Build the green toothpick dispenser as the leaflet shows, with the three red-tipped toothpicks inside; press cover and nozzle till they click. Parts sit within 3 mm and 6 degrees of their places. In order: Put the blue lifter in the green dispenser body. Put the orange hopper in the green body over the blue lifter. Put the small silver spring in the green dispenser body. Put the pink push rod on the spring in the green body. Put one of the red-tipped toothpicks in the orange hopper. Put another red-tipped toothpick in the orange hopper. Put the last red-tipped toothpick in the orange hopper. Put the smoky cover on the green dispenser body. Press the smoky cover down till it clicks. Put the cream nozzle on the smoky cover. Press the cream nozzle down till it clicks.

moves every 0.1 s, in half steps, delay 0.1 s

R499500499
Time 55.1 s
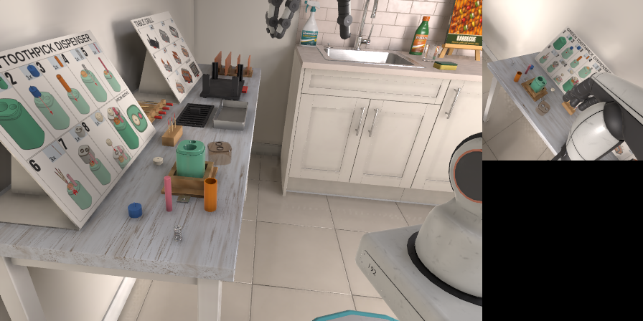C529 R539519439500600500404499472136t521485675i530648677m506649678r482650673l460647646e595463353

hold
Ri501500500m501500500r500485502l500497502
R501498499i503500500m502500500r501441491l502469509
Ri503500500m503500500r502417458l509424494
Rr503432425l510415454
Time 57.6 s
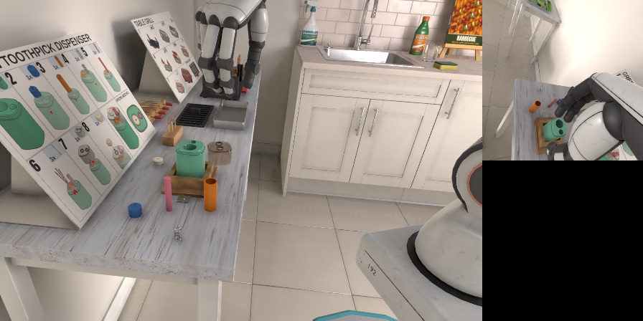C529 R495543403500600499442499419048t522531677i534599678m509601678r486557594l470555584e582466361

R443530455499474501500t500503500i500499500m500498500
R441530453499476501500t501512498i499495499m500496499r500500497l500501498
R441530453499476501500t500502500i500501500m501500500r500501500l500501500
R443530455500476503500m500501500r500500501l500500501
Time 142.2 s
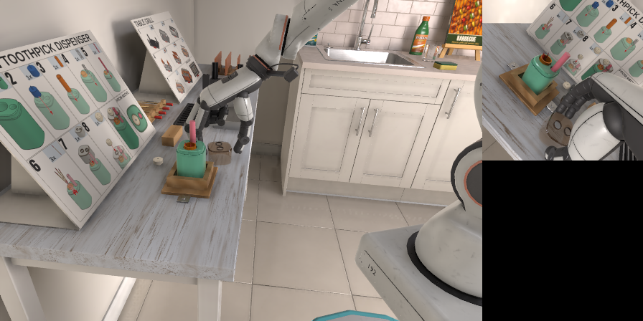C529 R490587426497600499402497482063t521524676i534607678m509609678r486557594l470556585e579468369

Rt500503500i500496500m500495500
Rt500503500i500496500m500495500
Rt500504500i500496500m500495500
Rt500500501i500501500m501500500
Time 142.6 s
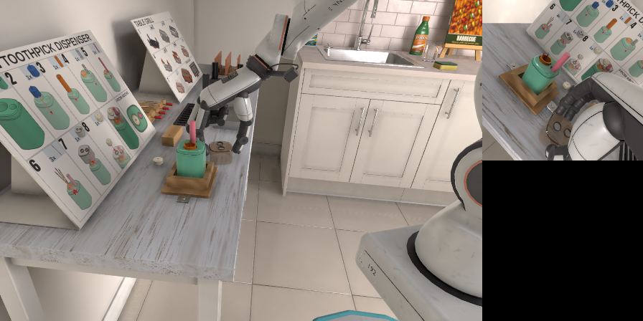C529 R490587426497600499402497482054t521526676i534602678m509603678r486557594l470556585e579468369

Rt501506499i500499499m500498499r500500499l501500499
Rt501512498i499496499m500496498r500500496l501500496
Rt501515497i499493499m499493498
Rr500500496l501501496
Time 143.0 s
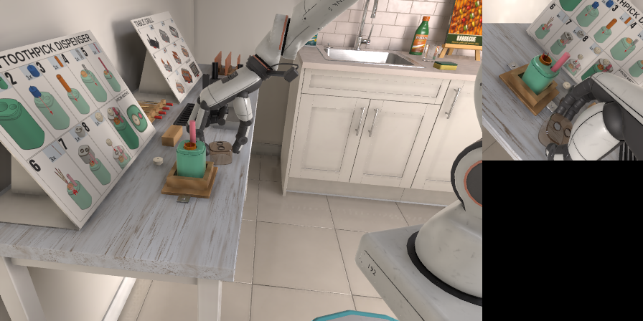C529 R490587426497600499402497482052t522529676i533603678m509603677r486557590l470556581e579468369

Rt500514498i500492499m500492498r500500496l501501496
Rr500500496
Rr500501496l500501497
Rt501514498r500501496l500501497
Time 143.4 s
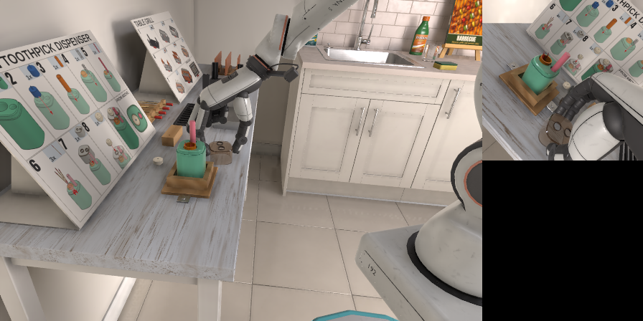C529 R490587426497600499402497482051t521529676i534601678m509602677r487557585l470557577e579468369

R500496500
R500482500r499501497l500501497
R500462497
R497438494500502500500r499502498l500501498
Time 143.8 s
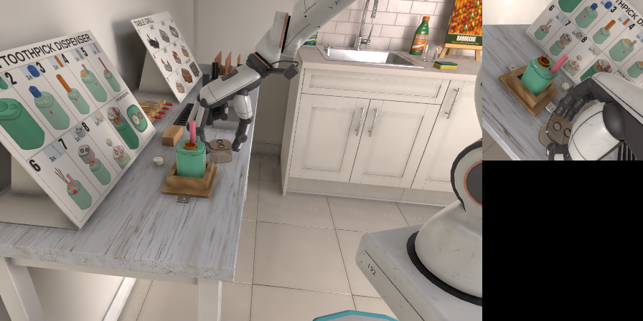C529 R490583426497600499402497482051t521529676i534601678m509602677r486558581l469558574e580468368

R495420488500504500500
R492410480500508500500
R489404470500512500500t502514498r500502499
R485402462500514500500
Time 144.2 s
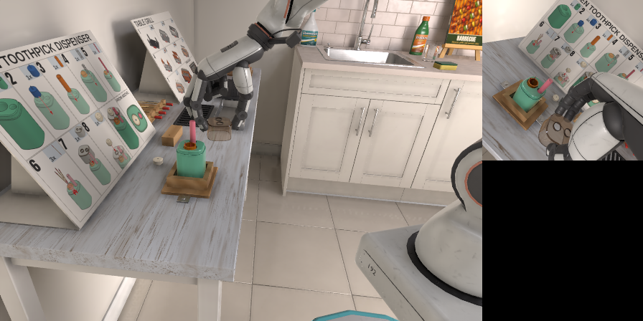C529 R488564422496600500401496488051t521529676i534601678m509602677r486560580l469559573e587465358

R482408457500516500500
R474414448500518500500
R467426440499520501500
R465444438499518501500
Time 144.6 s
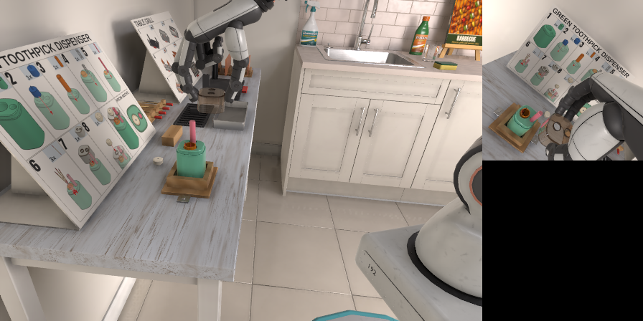C529 R483546411496600500400496502051t522529676i534601678m509602677r486561580l469559573e595463348

R464466440499516501500
R471498453499512501500
R480526469500508500500
R492540485
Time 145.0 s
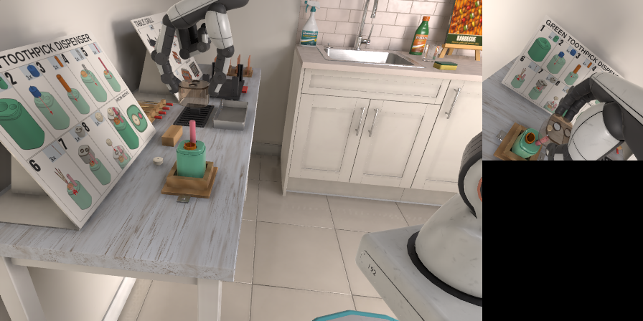C529 R477544401497600500401497511051t522529676i534601678m509602677r486561580l469559573e598463346

R497540494
R501524499
hold
hold
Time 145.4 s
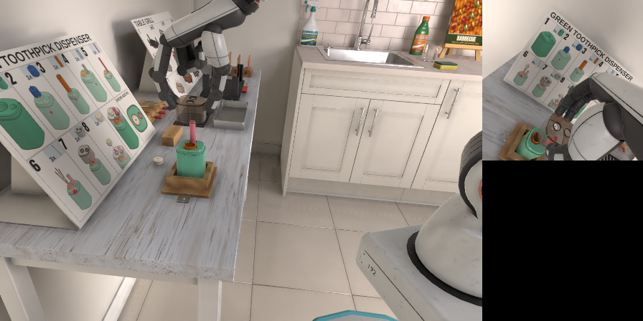C529 R476550400496600500401496511051t522529676i534601678m509602677r486561580l469559573e597463346

hold
R500512500500498503500
R499526501500496503500
R499534501
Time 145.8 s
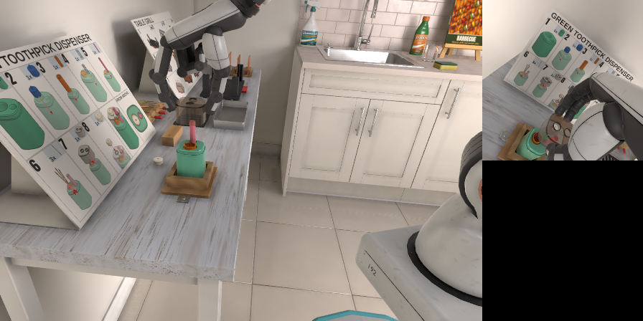C529 R476553400495600500401495510051t522529676i534601678m509602677r486561580l469559573e596463347

R500532500500498500500
R501532499
R501530499
R501524499
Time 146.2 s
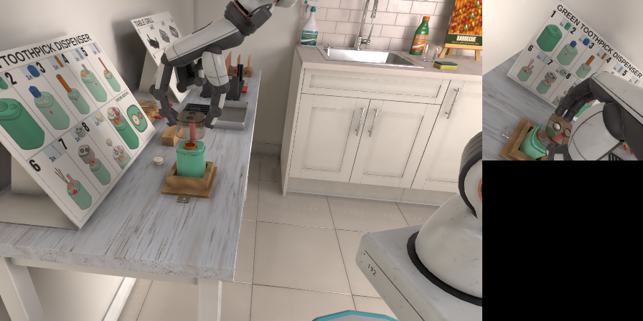C529 R476560400495600500401495509052t522529676i534601678m509602677r486561580l469559573e594463348

R501518499
R500512497
R502510496
R502510496
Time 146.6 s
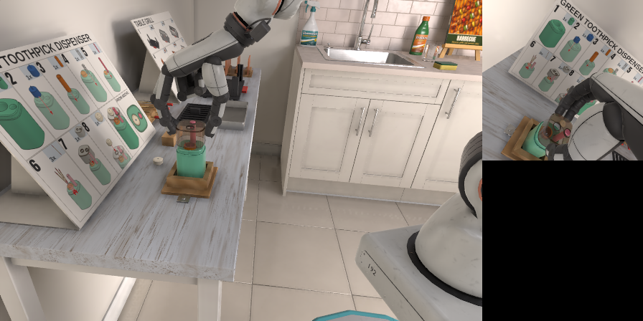C529 R476564399495600500401495509052t522528677i534601678m509602677r486561580l469559573e593463349

R500510497
R501510499
R501510499
R500506500
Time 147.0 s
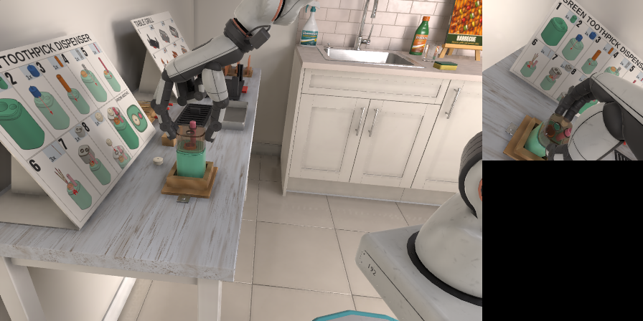C529 R476566399495600500401495509052t522528677i534602678m509602677r486561580l469559573e593463349

Rm499494499
hold
hold
Rt500508499i499497499m500497499
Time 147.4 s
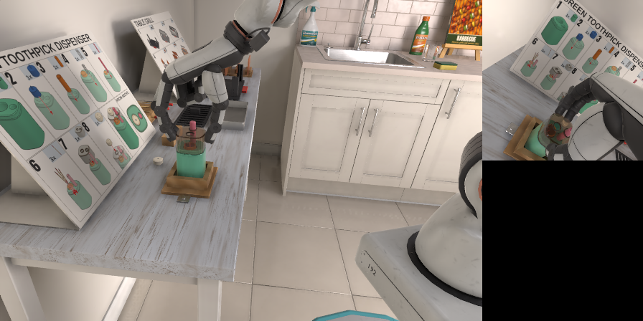C529 R476566399495600500401495509052t522528677i534602678m509602678r486561580l469559573e592463349

Rt500499500i500499500m501500500
Ri500501500m500501500
Rt500499500i500502500m500502500
Rt500499500i500502500m500502500
Rt500497500i500503500m500503500
